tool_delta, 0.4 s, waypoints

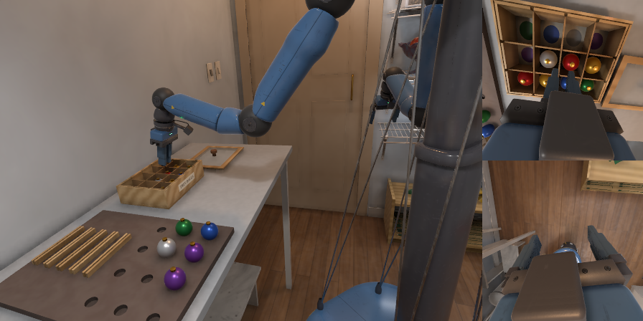R 632 397 1346, 3 94 34, 100 0 -9, 94. L -310 363 971, -20 98 8, 38 0 92, 18. Base. Camera 477, -4 37 93, 100 9 0

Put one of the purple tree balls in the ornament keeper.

R500500500 L414385482507498468509 B500500500
